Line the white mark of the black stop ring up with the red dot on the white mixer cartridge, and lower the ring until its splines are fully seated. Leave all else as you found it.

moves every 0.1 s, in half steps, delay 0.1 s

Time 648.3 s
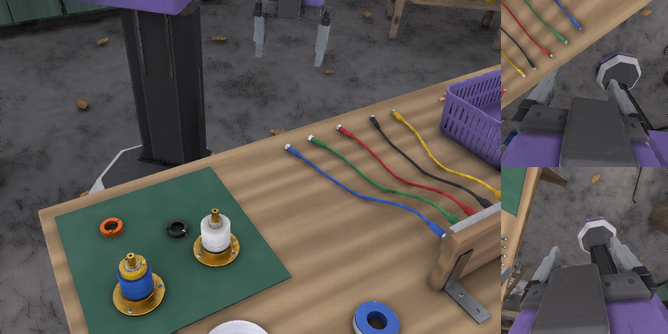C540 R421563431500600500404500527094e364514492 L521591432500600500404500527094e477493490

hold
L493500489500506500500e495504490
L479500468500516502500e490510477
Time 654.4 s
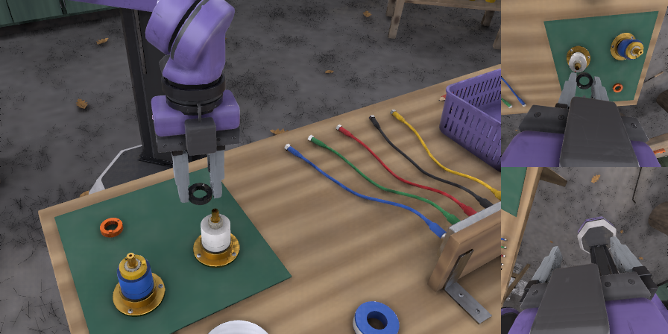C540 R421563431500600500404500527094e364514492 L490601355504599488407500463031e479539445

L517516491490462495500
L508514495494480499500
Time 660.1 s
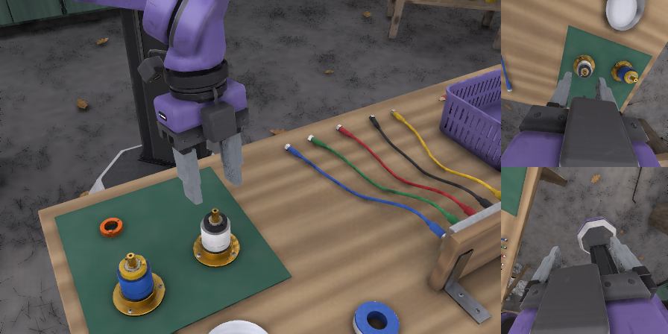C540 R421563431500600500404500527094e364514492 L493594357511598485419500441048e476531448

L496444552
L497470534
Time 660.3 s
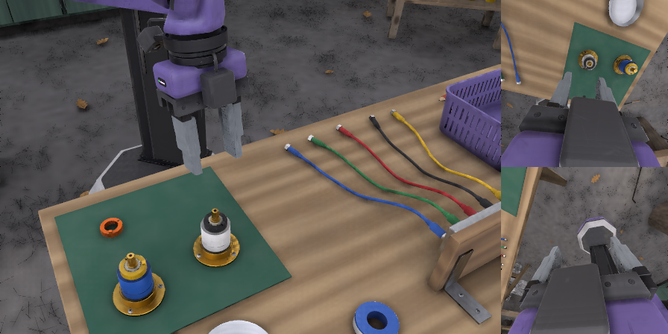C540 R421563431500600500404500527094e364514492 L492588362511598484419500441048e473524453

hold
hold
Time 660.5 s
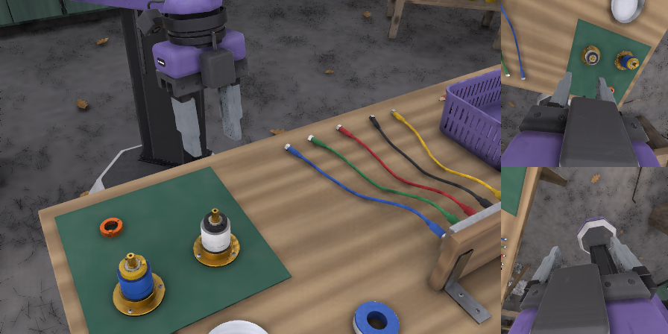C540 R421563431500600500404500527094e364514492 L492586364511598484419500441048e472522454

L500502500500500500500
hold
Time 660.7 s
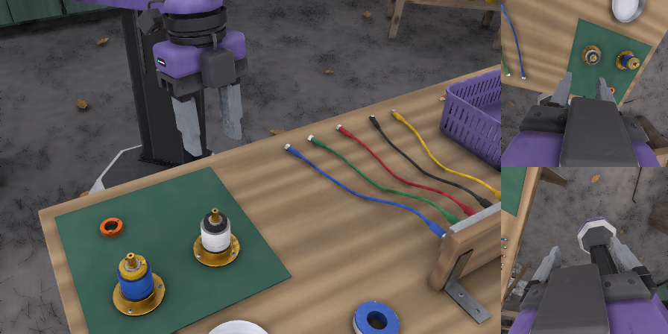C540 R421563431500600500404500527094e364514492 L492586364511598485419500441048e472522454

hold
hold
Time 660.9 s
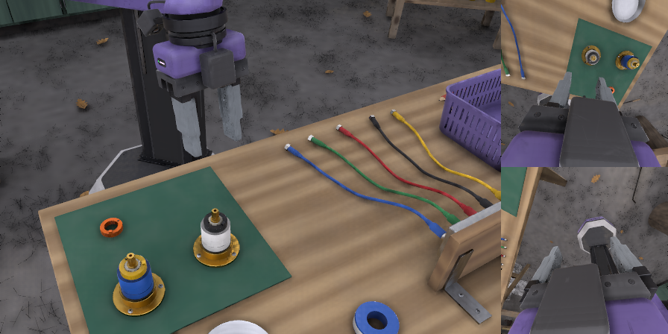C540 R421563431500600500404500527094e364514492 L492586364511598484419500441048e472522454

hold
hold
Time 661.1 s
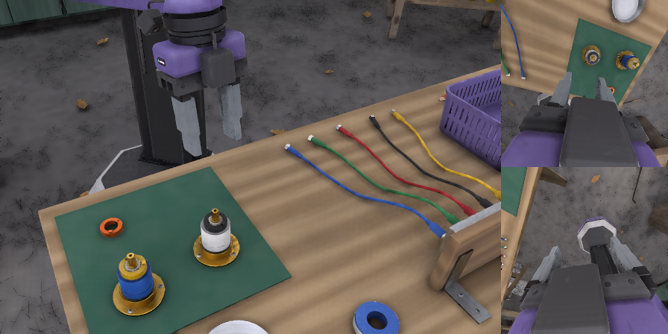C540 R421563431500600500404500527094e364514492 L492586364511598484419500441048e472522454

hold
hold
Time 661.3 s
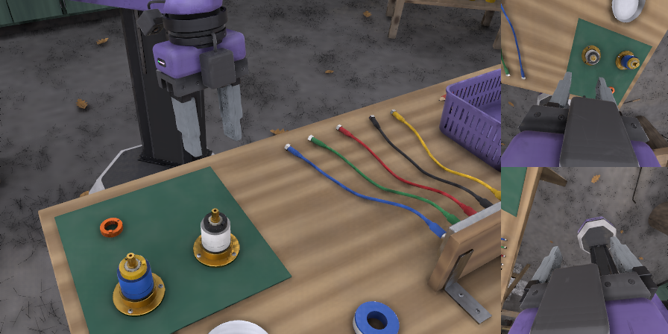C540 R421563431500600500404500527094e364514492 L492586364511598484419500441048e472522454

hold
hold
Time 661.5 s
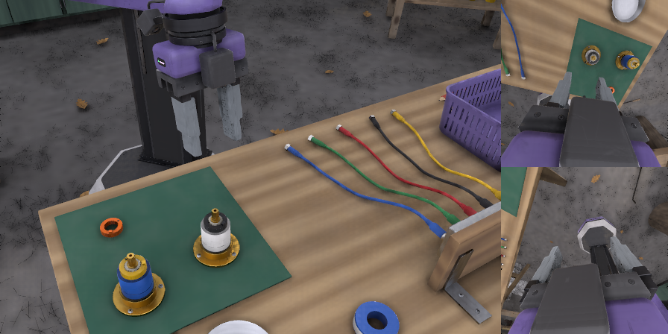C540 R421563431500600500404500527094e364514492 L492586364511598484419500441048e472522454

hold
hold
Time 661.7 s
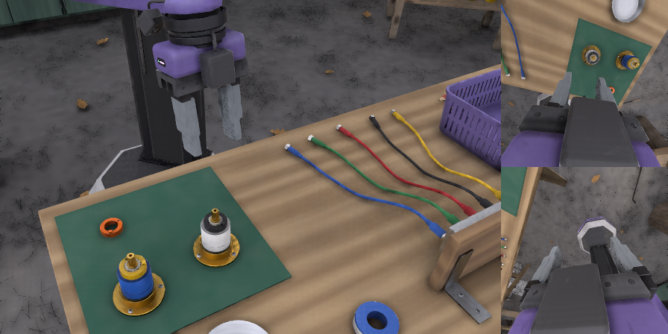C540 R421563431500600500404500527094e364514492 L492586364511598484419500441048e472522454

done
